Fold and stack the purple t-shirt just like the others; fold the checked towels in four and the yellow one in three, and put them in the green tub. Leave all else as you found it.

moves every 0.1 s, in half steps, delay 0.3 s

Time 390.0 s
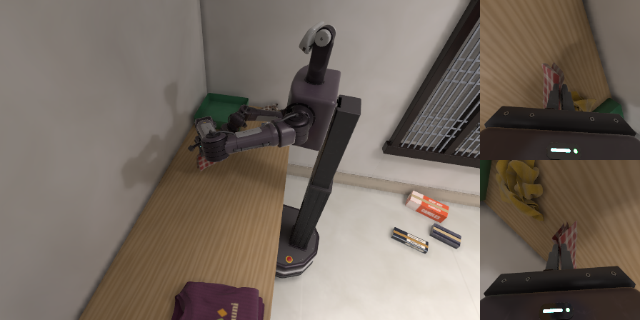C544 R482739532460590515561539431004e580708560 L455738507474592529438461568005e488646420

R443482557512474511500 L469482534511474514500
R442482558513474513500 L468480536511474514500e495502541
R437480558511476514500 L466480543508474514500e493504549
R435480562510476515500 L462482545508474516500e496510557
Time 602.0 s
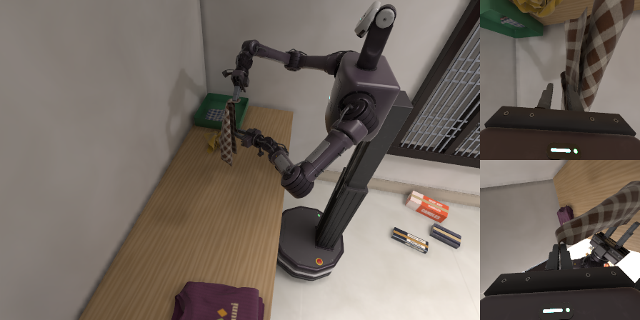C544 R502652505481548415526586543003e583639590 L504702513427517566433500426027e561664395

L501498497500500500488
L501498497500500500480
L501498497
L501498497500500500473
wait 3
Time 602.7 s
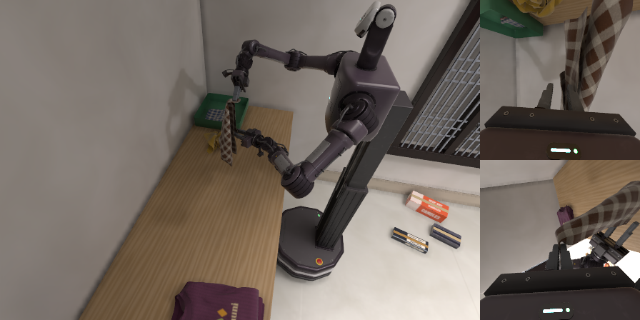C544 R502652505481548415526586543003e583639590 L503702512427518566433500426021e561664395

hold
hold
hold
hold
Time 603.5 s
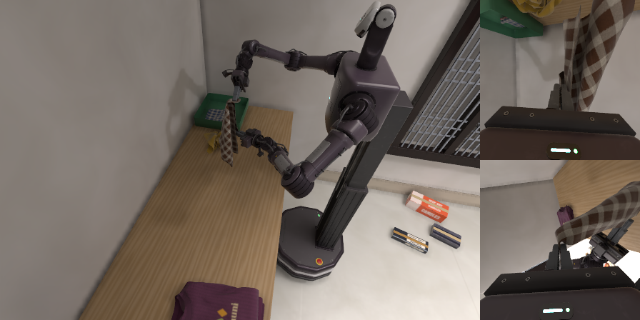C544 R502652505481548415526586543003e583639590 L503702512427518566433500426002e561664395

R500508515497504497500 L516498486495502502500
R501516530493508494500 L524494476490500502500
R501522541490510492510 L534492469486502504500
R501528550488514488506 L540490462483502506500
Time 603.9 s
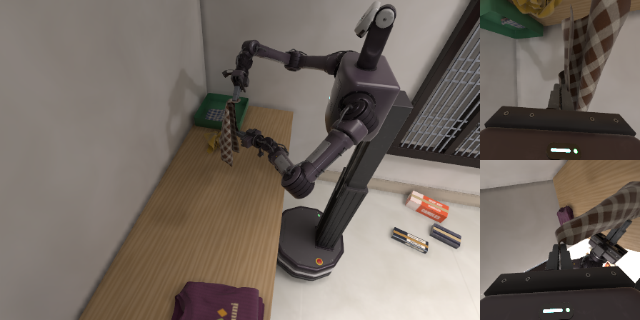C544 R502653507480548414528586542003e584639591 L505702511427518566433498426002e561663393

R501532555485516487514 L540488458480502505500
R502534552485518487500 L533486456480502505500
R503538545485518487515 L526484460481502507500
R503538536485518487500 L514484463478504506500e505464472
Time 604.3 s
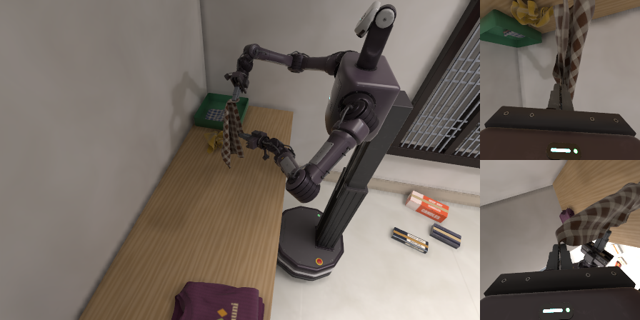C544 R501659518475541412539587530011e591645595 L512700503427525564432487428002e564658385

R504538527484518485524 L502484466477504506500e501460473
R506536522482520484500 L495482465475504507500
R510538517482522484505 L490482465472502506500
R514538516482522484500 L487478466470502507500
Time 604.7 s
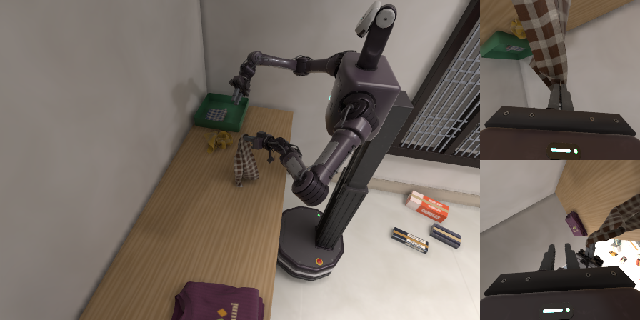C544 R502668526467534412552584513033e600651597 L515696494428532561431472433002e566651378

R517538514482520484500 L486478469470504507500
R518540511481520482500 L485478472472504506500
R518540510481522482500 L483478473472504506500
R519540507482522484500 L482476475470504507500
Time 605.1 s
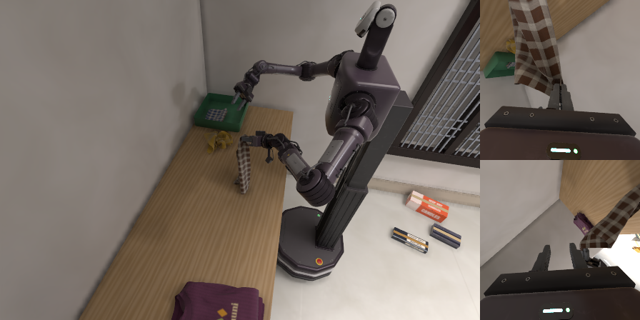C544 R504676530457527414563578492038e610659598 L512692487427541555432454443002e568643373

R521540503482522484497 L485476481470504507500
R525542502482522484497 L484476485473504508500
R527544501482522484500 L482476490475504507500
R532544498481520482500e550520490 L481474491475504507500
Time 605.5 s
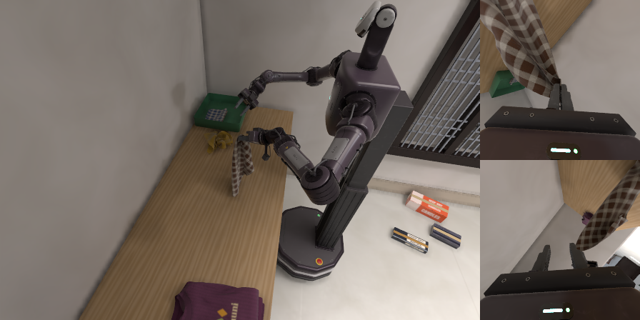C544 R508686532446521419569566471038e622666597 L508687482426549547433440457002e568637370

R536544497481520482500 L477472493474502505500e467484519
R540546497482522484500 L477474493474502505500
R544546495482522484497 L477474493474502505500
R544544495482522484500 L480474494474504505500
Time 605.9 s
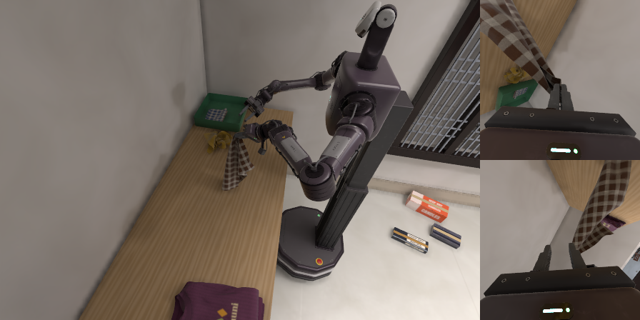C544 R514696532436518426571551451035e634671594 L503681480425553539435429472002e564634373

R541544494482522484500 L482474495475504507500
R539542493482520484500 L488476497477502506500
R536540488483518486497 L490478498478502506500
R532540479483518486500 L491478500482502504500
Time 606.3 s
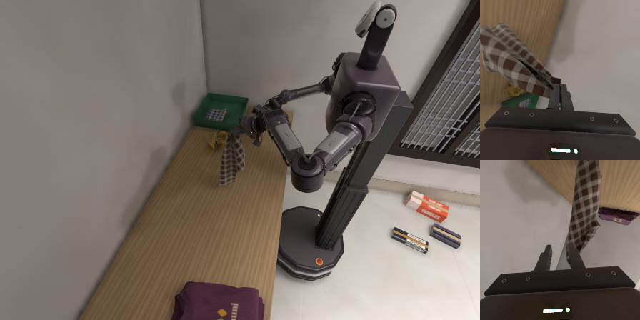C544 R523706531426517435566534433032e648675589 L498676479423556531439422488002e557632378

R529538467484518485500 L493480499484502503500
R526536455485518487500 L495480498484502503500
R522536448485518487500 L497480499485502505500
R519532450488516488500 L498482501486500504500
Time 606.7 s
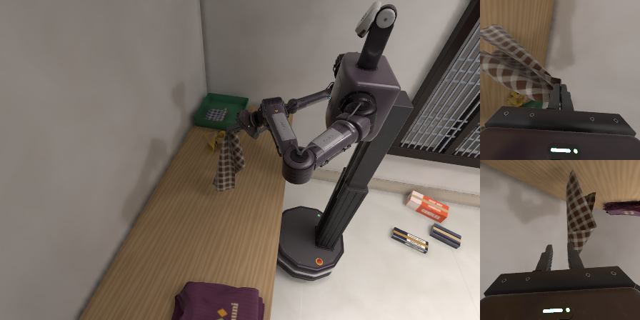C544 R530716527419518444559516421029e657678582 L495671479422557524441419500002e551630385

R515524456489514490497 L501486502488500503500
R512518468492510493497 L501488502490500502500e485486520
R509510481496506495500 Le492484510
R505504491497502497497 L503496501498500501500
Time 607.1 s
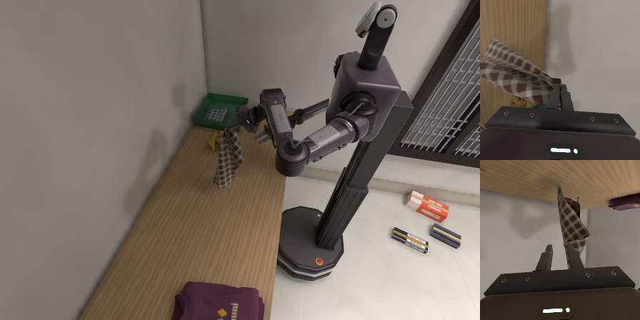C544 R534723516414520452549503413029e662683570 L494667479420557518443418510002e547628391

R503500497500500500497
R503498501500498500497
hold
R500498500500500500500
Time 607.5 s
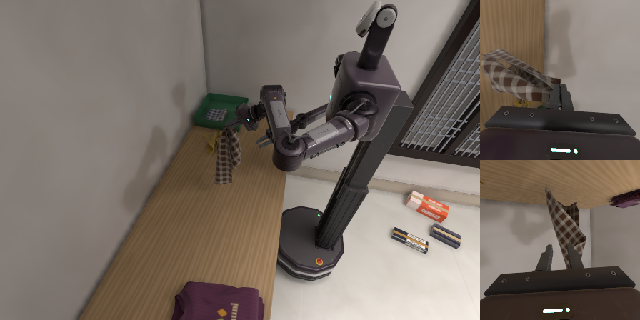C544 R535724514413521454547500412028e663684567 L494667479420557517444418512002e546626393

R502498499
hold
hold
hold
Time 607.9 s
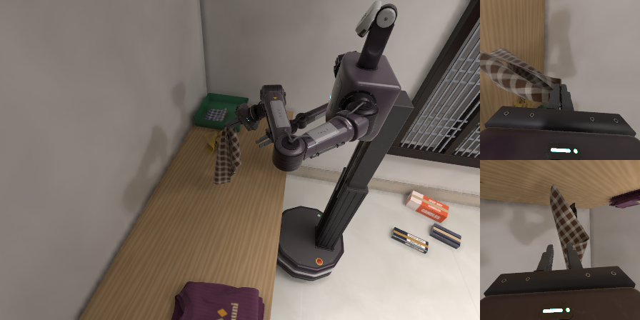C544 R535724514414521454547500412026e663683568 L494667479420557517444418512002e546626393

hold
hold
hold
hold
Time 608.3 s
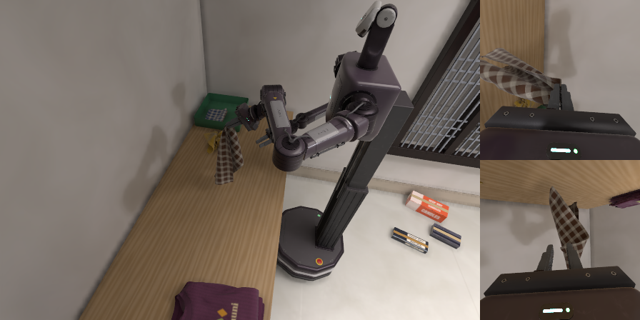C544 R535724514414521454547500412026e663683568 L494667479420557517444418512002e546626393

hold
hold
hold
hold
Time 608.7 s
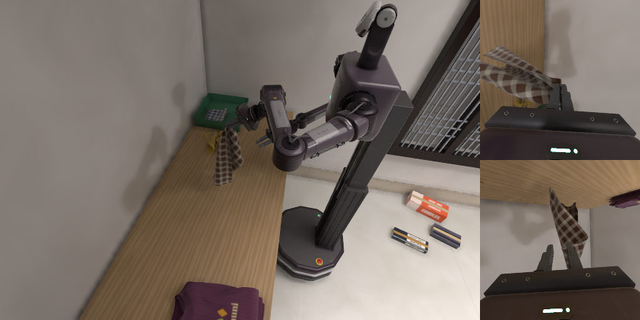C544 R535724514414521454547500412026e663683568 L494667479420557517444418512002e546626393

hold
hold
hold
hold
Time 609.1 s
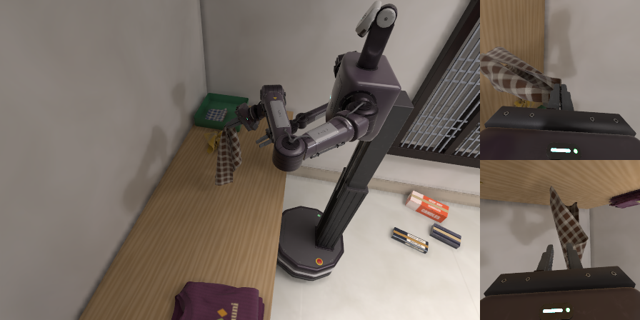C544 R535724514414521454547500412026e663683568 L494667479420557517444418512002e546626393

hold
hold
hold
hold
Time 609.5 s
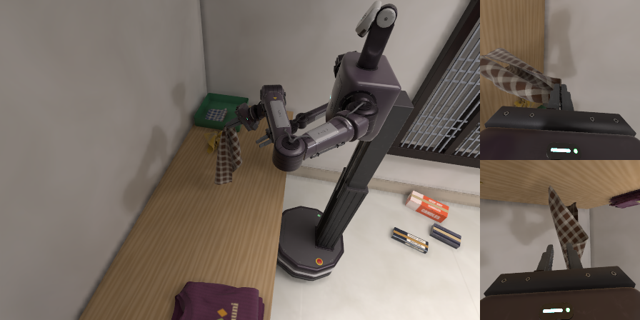C544 R535724514414521454547500412026e663683568 L494667479420557517444418512002e546626393

hold
hold
hold
hold
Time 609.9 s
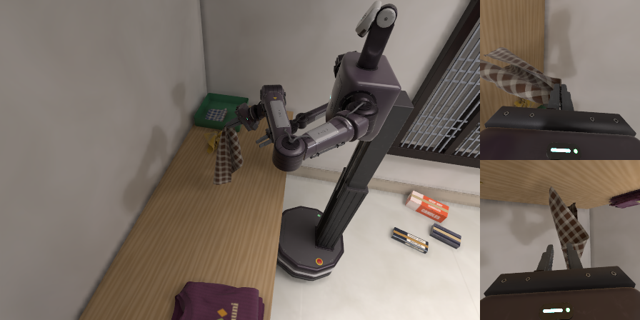C544 R535724514414521454547500412026e663683568 L494667479420557517444418512002e546626393

hold
hold
hold
hold
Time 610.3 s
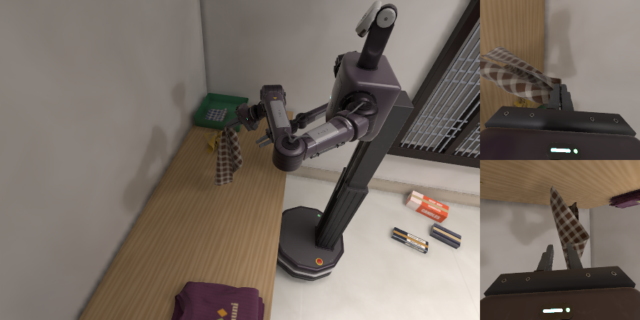C544 R535724514414521454547500412026e663683568 L494667479420557517444418512002e546626393

hold
hold
hold
hold
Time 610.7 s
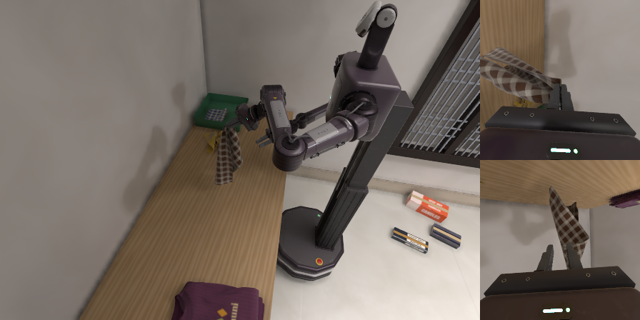C544 R535724514414521454547500412026e663683568 L494667479420557517444418512002e546626393

hold
hold
hold
hold
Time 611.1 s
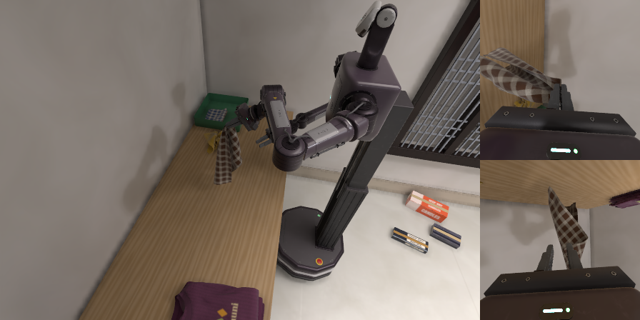C544 R535724514414521454547500412026e663683568 L494667479420557517444418512002e546626393

hold
hold
hold
hold
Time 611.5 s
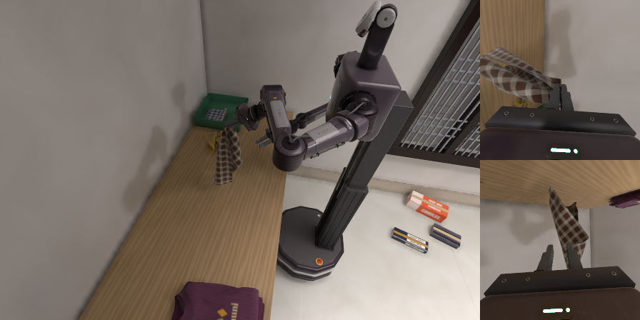C544 R535724514414521454547500412026e663683568 L494667479420557517444418512002e546626393

hold
hold
hold
hold
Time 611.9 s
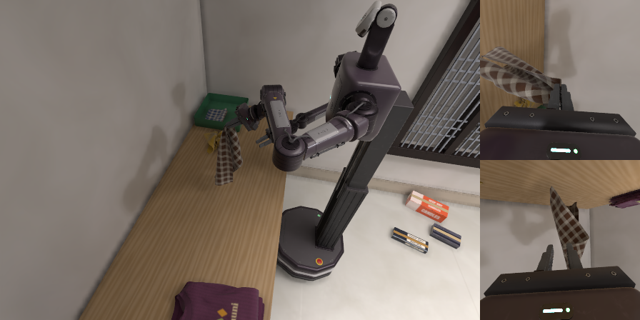C544 R535724514414521454547500412026e663683568 L494667479420557517444418512002e546626393

hold
hold
hold
hold
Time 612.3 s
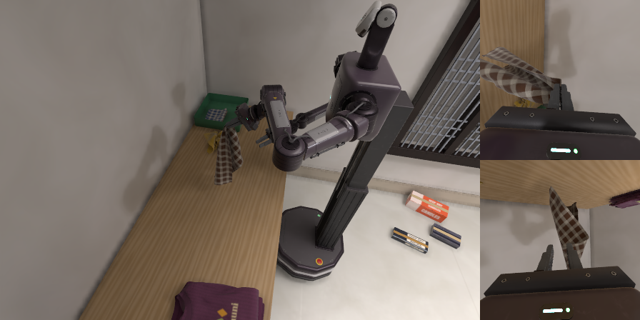C544 R535724514414521454547500412026e663683568 L494667479420557517444418512002e546626393

hold
hold
hold
hold
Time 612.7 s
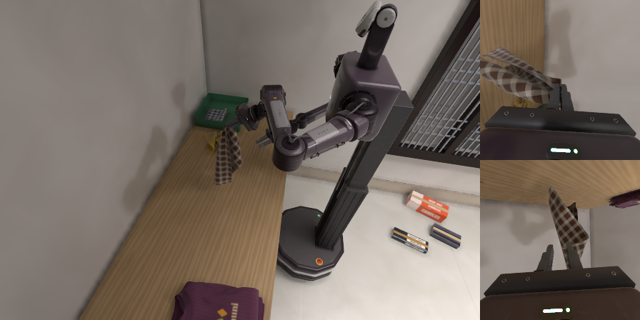C544 R535724514414521454547500412026e663683568 L494667479420557517444418512002e546626393

hold
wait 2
R502498499 L503498501498504501500
R501496497501496502500 L503498503498506501500
R499492498501492502500 L506500504500510500500
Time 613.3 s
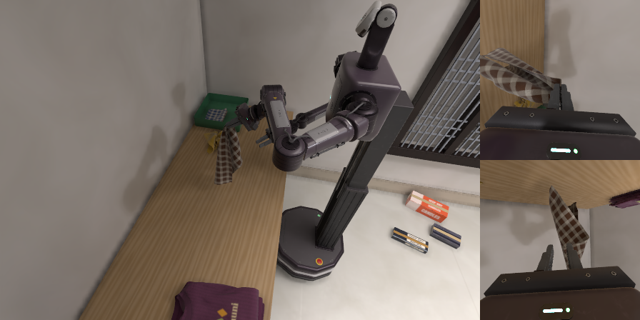C544 R535724514414521454547500412026e663683568 L494667479420557517444418512002e546626393

R499490498500490500500 L507500506500516500500
R498486496500488500500 L508498507500522500500
R498484495500486500500 L508496507502526499500
R498484495500486500500 L509496509502526499500
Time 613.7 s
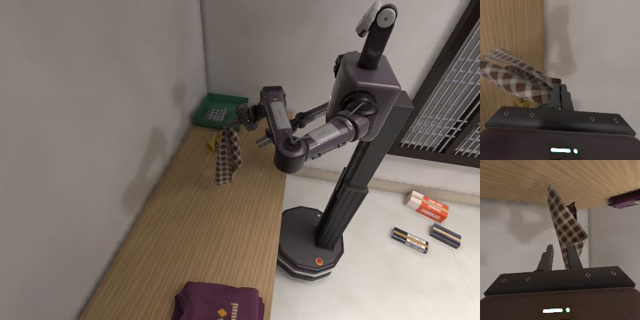C544 R534723513416521451550500414026e661683570 L494667480421558521445418516002e549627388

R498484496500484500503 L509498509501526502500
R498486496500484500500 L509498509501526502500
R497484497500486500500 L509498509500526500500
R498484495500484500500 L509496509500526500500
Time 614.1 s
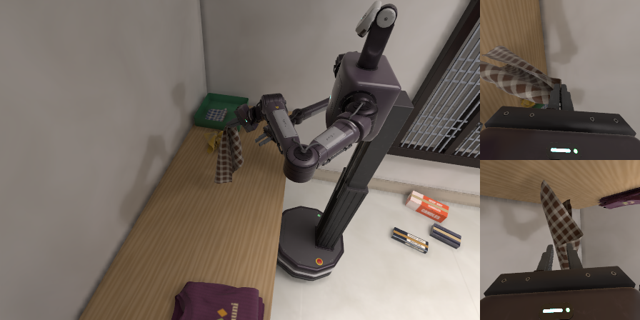C544 R534720512421521442559500419026e657682575 L496667482427558536448418525002e556627379

R498484496500484500500 L510498507501526502500
R498484496500486500500 L510498507500526500500
R500484496500484500500 L510498508500524500500
R500484496500484500500 L510498508500524500500
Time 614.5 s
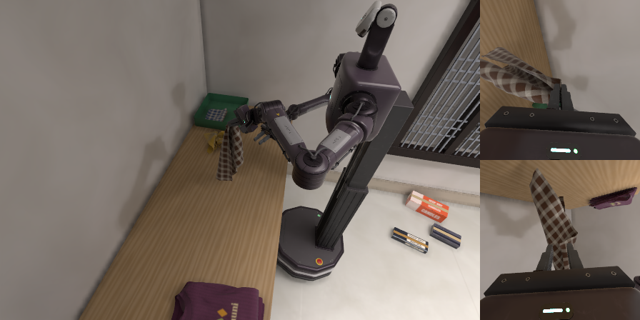C544 R532717511429521433569500427029e652681579 L497667483435557550454418535002e561627374

R499484498500486500500 L510500508500526500500
R498484496500486500500 L510498507500526500500
R498484496500484500500 L510498507500526500500
R498484496500484500500 L510498507500524500500
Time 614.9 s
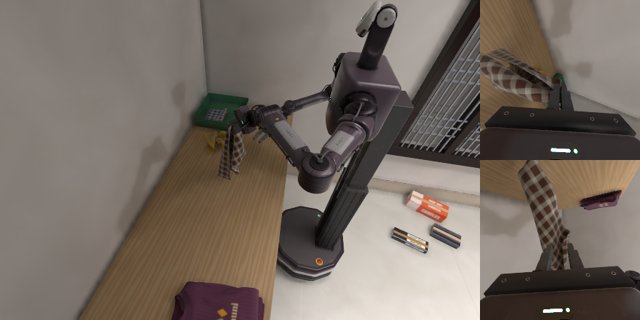C544 R532714510437521425576500435029e646680583 L499667485446557561462418543002e564626372

R499486498500486500503 L510498507500524500500
R499486498498486501500 L510498507500522500500
R499488498500488500500 L509498505500518500500e495492502
R502492499501492502500 L508498503500512500500
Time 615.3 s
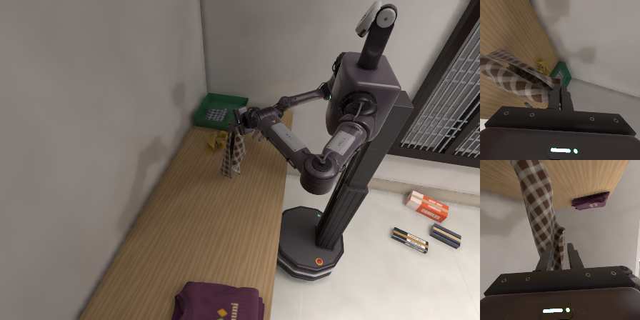C544 R531710510446521419583500445029e640679585 L500667487458558570471418550002e564626371

R504494498 L505498502500508500500
R502494499500498500500
hold
hold
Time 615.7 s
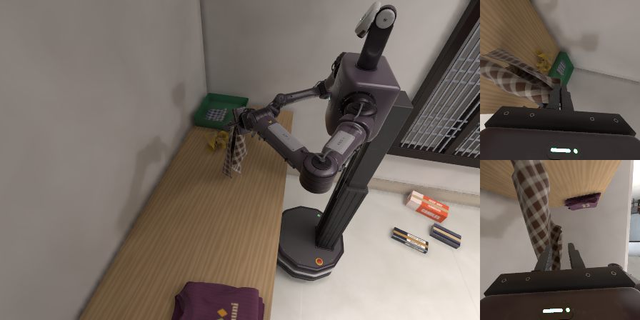C544 R530709509452521415587500451032e636679587 L501667488467558575477418553002e564625371

hold
hold
hold
hold
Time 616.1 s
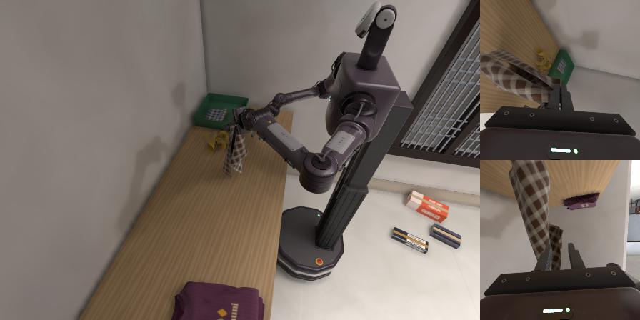C544 R530708509453521414588500452032e636678587 L501667488468558575477418553002e564625371

hold
hold
hold
hold
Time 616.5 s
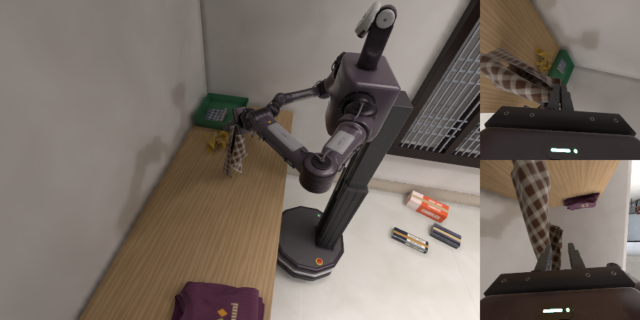C544 R530708509453521414588500452032e636678587 L501667488468558575477418553002e564625371

hold
hold
hold
hold
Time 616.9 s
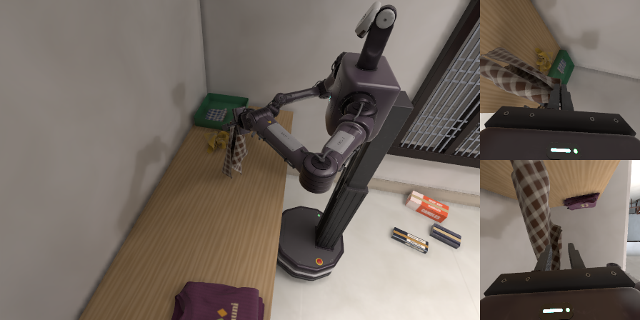C544 R530708509453521414588500452032e636678587 L501667488468558575477418553002e564625371

hold
R501500497
R498500492
R493502485
R490502478500500500497
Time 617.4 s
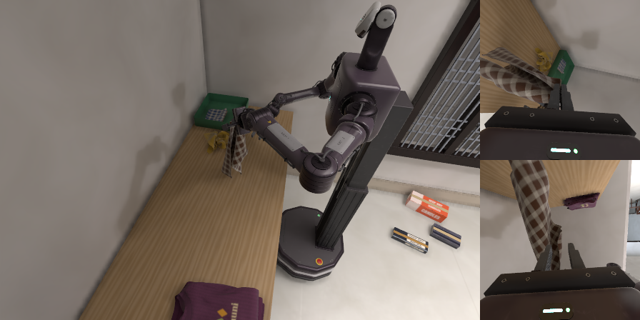C544 R530708509453521414588500452032e636679587 L501667488468558575477418553002e564625371

R488502473
R484504470
R483506468
R483504468
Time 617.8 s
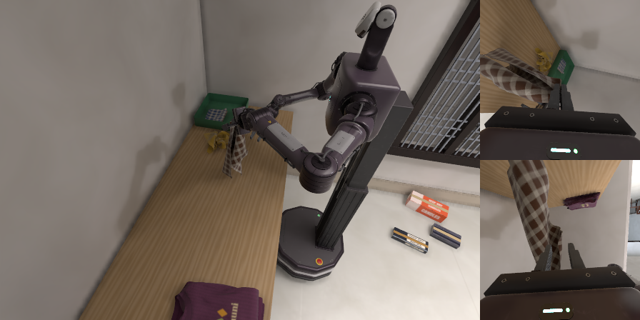C544 R528709505453521414588500452032e633681584 L501667488468558575477418553002e564625371

R485502467
R483504468
R485504467
R485504467
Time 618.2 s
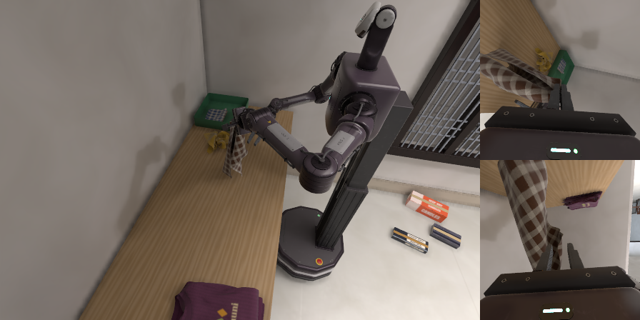C544 R523710497453521414588500452029e628683579 L501667488468558575477418553002e564625371

R483502468
R484504470
R486504474
R490504478
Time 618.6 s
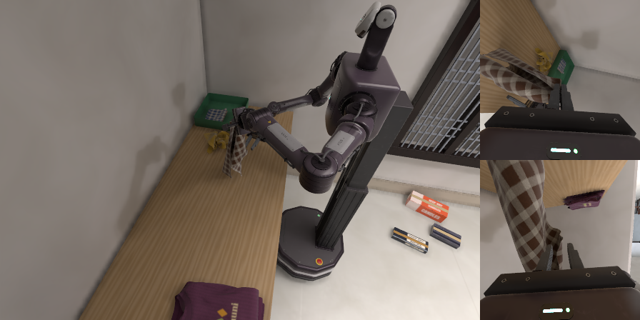C544 R519712490453521414588500452029e623685575 L501667488468558575477418553002e564625371

R495500485
R497498493
R501498497
hold
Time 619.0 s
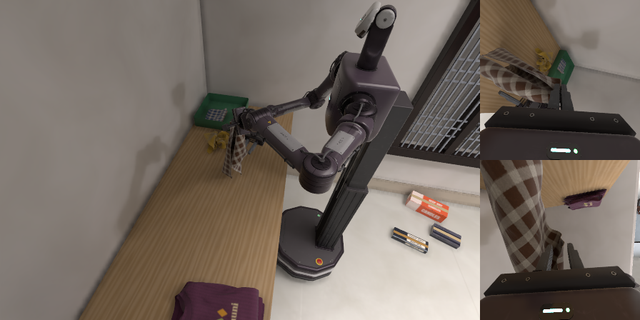C544 R516713484453521414588500452029e619686571 L501667487468558575477418553002e564625371

hold
hold
hold
hold
R503498501500500500471
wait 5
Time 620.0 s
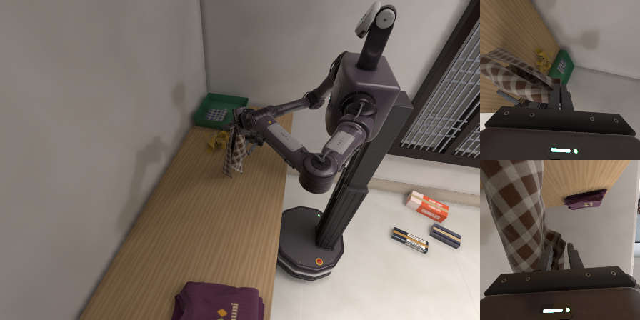C544 R516713484453521414588500452029e619686571 L501667488468558575477418553002e564625371

hold
hold
hold
hold
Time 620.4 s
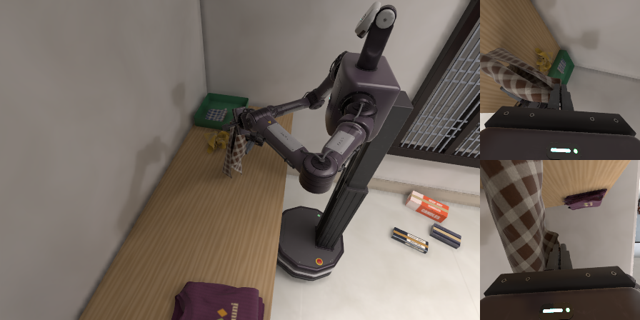C544 R516712484453521414588500452002e619686571 L501667488468558575477418553002e564625371

hold
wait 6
R505496506503502501500 L505498498498498501500
R508494512507502501500 L506498495498494501500
R514490520513502500500 L509498491497490499500
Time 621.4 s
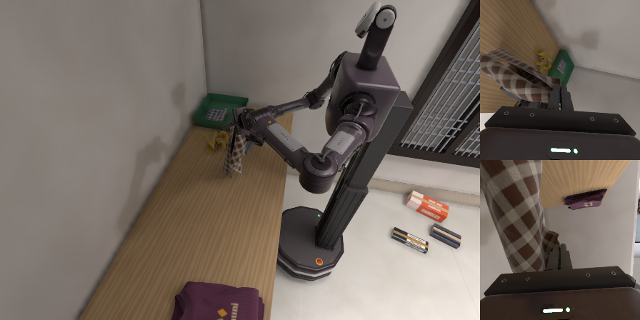C544 R516712484453521414588500452002e619686571 L501667488468558575477418553002e564625371

R519484527521502502500 L513500485496486500500
R522480534525502502500 L515500480493482499500
R525478539528504503500 L516500477492478497500
R523476540529504502500 L516502477492476497500
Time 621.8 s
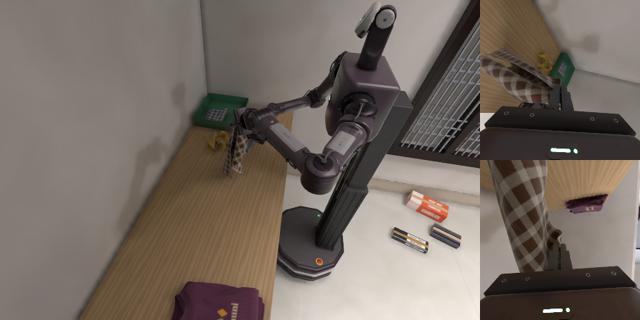C544 R518710488451529418587505450002e621685575 L502667485463559572473419553002e566625370

R522476538531504501500 L517502479493478499500
R521474537531504501500 L517502479493478499500
R518474536529504502500 L516502477492478497500
R518474534529504502500 L517504479492478497500
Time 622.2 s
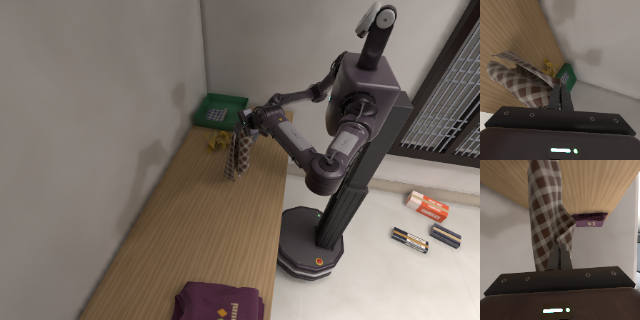C544 R523706496448546428585518451002e624680583 L506668480453564561463423552002e568624368

R519474531531504501500 L518504481492478497500
R518474529531504501500 L518504483490476498500
R515474528529504502500 L518504483490476498500
R515474528531504501500 L517504484492478497500
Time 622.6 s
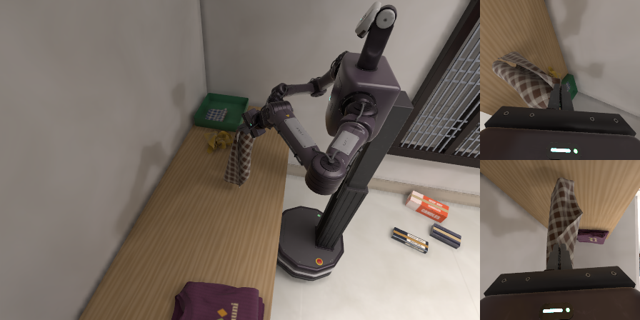C544 R527700504446561442583530453002e623675589 L509669475445568548453427549002e567623369

R514474526531504501500 L517506484492478497500
R513472523531506501500 L518508483492476497500
R513470523529506500500e434470495 L518506483492476497500e460478538
R512472521529504500500e428454500 L518508485492478497500e463470539
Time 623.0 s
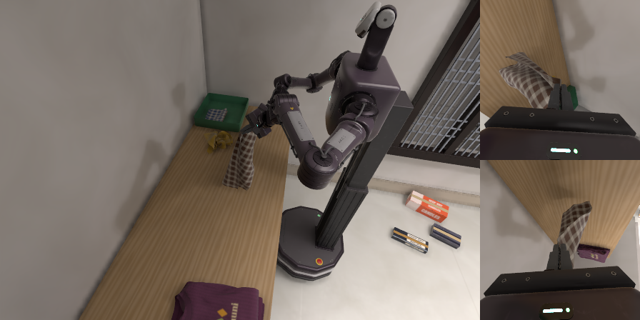C544 R529694510443572460581542459002e615671591 L512670471439572534443431544002e561622374

R511474519527502501500e420424512 L517508488492480497500e466466540
R508474514525502502500e417392525 L516508491495482498500e471454542
R508476514522502501500e425370523 L516506491495484498500e478438539
R508478514520504500500e437364511 L516506491495486498500e486432542
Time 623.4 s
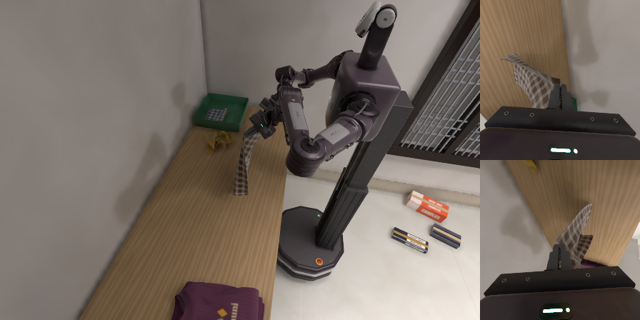C544 R531688514441578478579551466002e600660592 L515672468436574519435434538002e553616382

R508478514520504500500e443360495 L516508491495484498500e486432546
R508474514522504501500e448356478 L515508489495482498500e487434554
R507472516524504500500e457360463 L515508489495482498500e491438557
R505474515524504500500e468374453 L516510491494482496500e492446559
